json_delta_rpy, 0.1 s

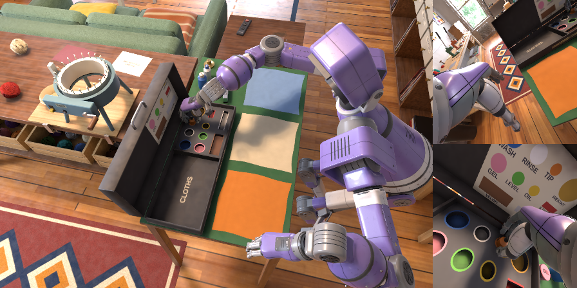R 691 -43 51, 0 -1 -100, 100 -6 0, 31, tips 15 24 124, 24 69 125, 6 70 125, -10 40 66. L 325 482 208, 0 0 -100, -100 0 0, 96, tips 15 12 123, 21 -106 124, 4 -106 125, -13 -107 122. Base. Camera 401 717 1096, 13 -53 -84, -98 -18 -4

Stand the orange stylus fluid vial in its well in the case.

{"right": {"position": {"x": -0.3, "y": -0.6, "z": 10.5}, "grip": 0.40}}
